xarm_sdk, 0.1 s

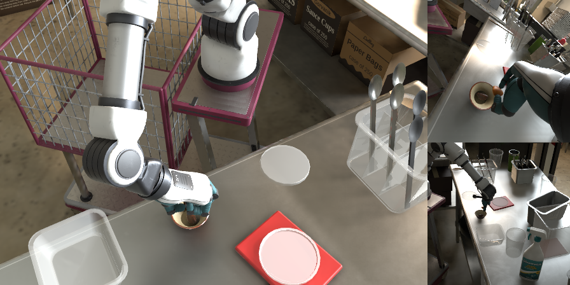R 328 -604 72, 0 0 -100, 87 50 0, 10, tips 18 29 107, 18 63 108, 7 44 68, -10 41 60. Camera 490 -1005 775, -18 62 -76, 96 28 0
arm.set_servo_cartesian([327.6, -604.5, 72.0, 180.0, 0.3, 119.9])
arm.set_gripper_position(86)
arm.move_thumb(17.5, 28.7, 106.7)
arm.move_index(17.7, 63.2, 107.6)
arm.move_middle(6.5, 43.6, 67.7)
arm.move_ring(-10.3, 41.4, 60.2)

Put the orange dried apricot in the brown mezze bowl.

arm.set_servo_cartesian([321.2, -590.9, 53.4, 179.9, -0.1, 119.9])
arm.set_gripper_position(59)
arm.move_thumb(17.4, 30.2, 105.4)
arm.move_index(17.7, 60.1, 106.3)
arm.move_middle(6.5, 43.6, 67.8)
arm.move_ring(-10.3, 41.4, 60.7)
